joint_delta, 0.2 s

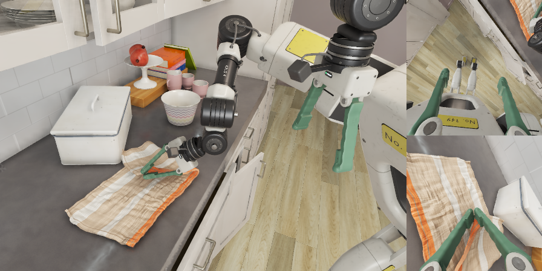R joints -41 139 49 118 -57 -53 -63, 675 -367 67, 77 -23 -59, 35 -63 70, 1. L joints 169 -4 -86 94 -84 52 -167, 357 -58 357, -4 -1 -100, 0 -100 1, 124. Torso joints 430. Camera 694 305 643, -23 -81 -55, -97 24 6

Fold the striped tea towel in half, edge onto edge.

R486504523524492479415504 L503499500498499502498500 T499
